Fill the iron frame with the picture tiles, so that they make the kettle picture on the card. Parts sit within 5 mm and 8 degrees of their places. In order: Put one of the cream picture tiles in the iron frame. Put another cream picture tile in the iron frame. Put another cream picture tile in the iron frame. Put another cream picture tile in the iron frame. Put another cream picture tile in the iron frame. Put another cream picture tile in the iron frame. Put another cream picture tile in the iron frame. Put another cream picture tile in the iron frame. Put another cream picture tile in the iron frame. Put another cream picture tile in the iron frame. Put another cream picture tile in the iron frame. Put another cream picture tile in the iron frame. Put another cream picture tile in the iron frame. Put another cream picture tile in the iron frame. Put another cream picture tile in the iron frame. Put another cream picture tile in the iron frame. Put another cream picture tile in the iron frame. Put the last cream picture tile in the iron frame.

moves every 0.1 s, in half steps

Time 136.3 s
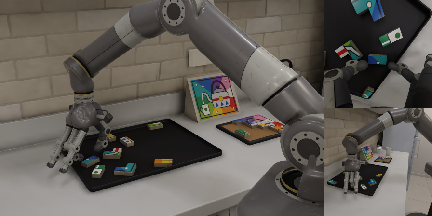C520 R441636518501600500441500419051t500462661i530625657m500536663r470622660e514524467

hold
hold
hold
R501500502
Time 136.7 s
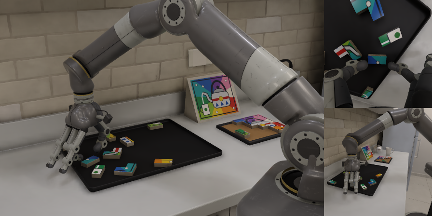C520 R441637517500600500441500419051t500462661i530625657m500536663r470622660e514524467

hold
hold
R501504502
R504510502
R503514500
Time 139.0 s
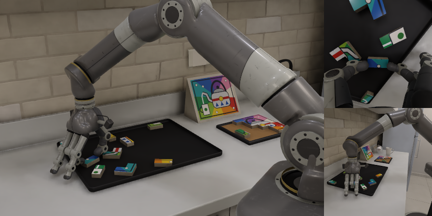C520 R442641518500600500441500419046t500464658i530614666m500533660r470613667e513526468

Ri500495503
R500496500
R500492500
R500486500
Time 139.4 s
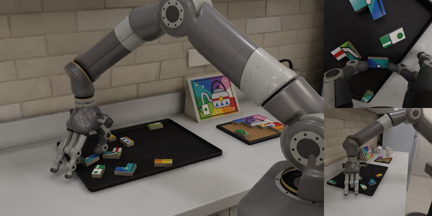C520 R442639518500600500441500419046t500464658i530610668m500533660r470613667e513525468

R505478503500502500500
R515472509
R532472518500502500500
R552478527500504500500e527472499
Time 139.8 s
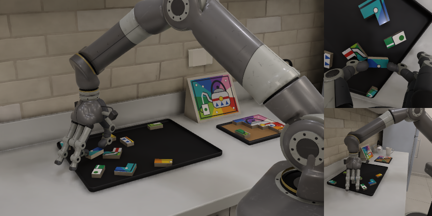C520 R447634521500600500440500420046t500464658i530610668m500533660r470613667e517522468

R572482539500508500500
R590488549500510500500
R605494557500510500500
R613498561500510500500
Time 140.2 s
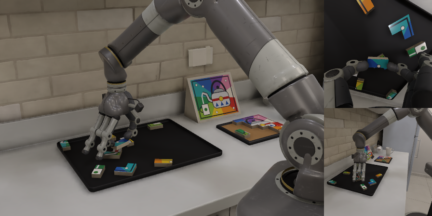C520 R467632532500600500434500425046t500464658i530610668m500533660r470613667e526515470

R615500561499510498500
R615500561499512498500
R617500563500512500500
R617500563500512500500
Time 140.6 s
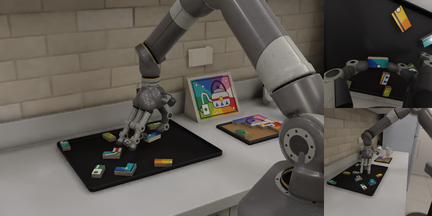C520 R493632546499600500428500430046t500464658i530610668m500533660r470613667e538511475

R615498564499510498500
R614500563500510497500
R615500561502512499500
R615500561500512500500
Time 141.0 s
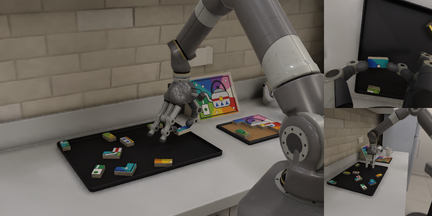C520 R516632558500600500423500436046t500464658i530610668m500533660r470613667e548511480

R617500563500510500500e538512528
R615500564502510499500
R613500561502512499500
R615500561502512499500
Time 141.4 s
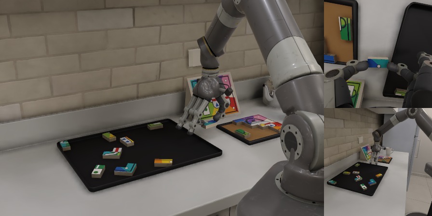C520 R544632573500600500417500444046t500464658i530610668m500533660r470613667e557514487

R613504561500510500500
R602508554500510500500
R585508545502508499500
R564508536502506499500
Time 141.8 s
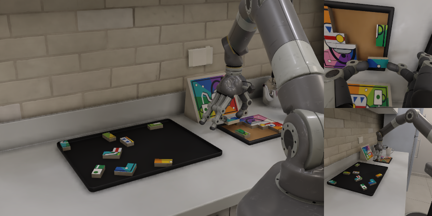C520 R565634585500600500414500449046t500464658i530610668m500533660r470613667e567521495

R546506525502504499500
R531506516502504499500
R517504509
R508502504
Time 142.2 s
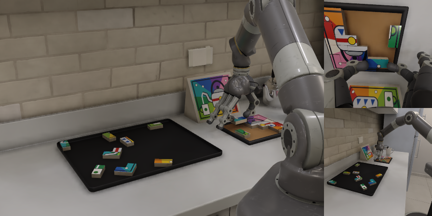C520 R572635588500600500413500451046t500464658i530610668m500533660r470613667e570524498

hold
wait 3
R500500500
hold
hold
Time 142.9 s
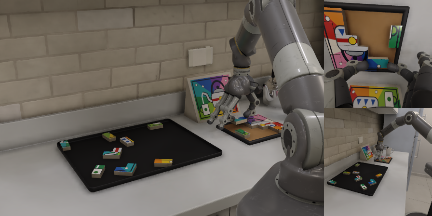C520 R572635588501600500413501451046t500464658i530610668m500533660r470613667e570524498

R500504500498500504500
R500508500496498508500
R502510499
R503510500
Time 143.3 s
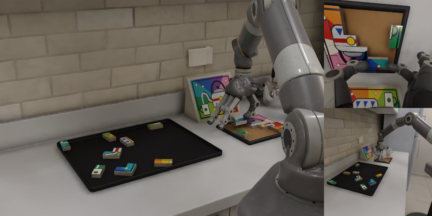C520 R572636588497600498413497450046t500464658i530610668m500533660r470613667e572526499

R498510501
R501510504
R502506503
R500502500
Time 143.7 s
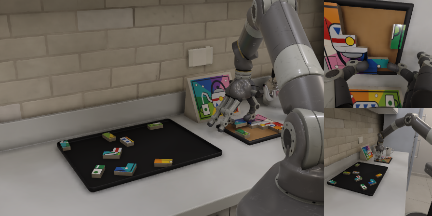C520 R572639589497600498413497450046t500464658i530610668m500533660r470613667e572527500

R499500498
hold
hold
Rt500501500m500498499r500502499
Rt500501500m500499500r500501500
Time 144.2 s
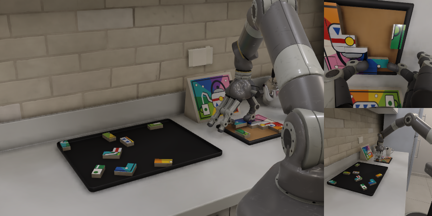C520 R572639588497600499413497450046t500464658i530610668m500533660r470613667e572527500

Rt500499502m500502500
Rm500502501
Rt500498502i500501499m500503502
Rt500499501i500508495r500506495
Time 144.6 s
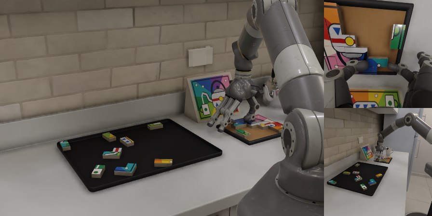C520 R572639588497600499413497450049t500463660i530610668m500535661r470613667e572527500

Ri500510493m500502502
Rt500500499i500509493m500501501r500506495
R500494500i500505496r500506495
R500488500t500499500
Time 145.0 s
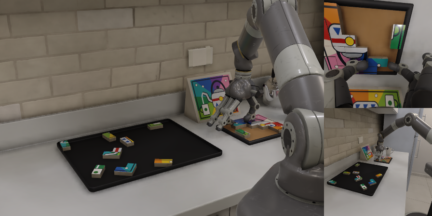C520 R572638588497600499413497450050t500463659i530619661m500536663r470615665e572527500

R496480498t500499501i500503498r500505496
R487476493500502500500i500503498r500505496
R469476484500506500500i500503498r500505496
R452480475500508500500r500505496
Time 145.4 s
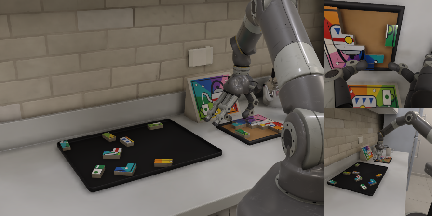C520 R569633587497600499412497452051t500462660i530624658m500536663r470619662e570523498

R431486465500510500500r500505495
R411490456500512500500i500501499r500504496
R396494447498514501500r500504496
R388498443498514501500e443474464
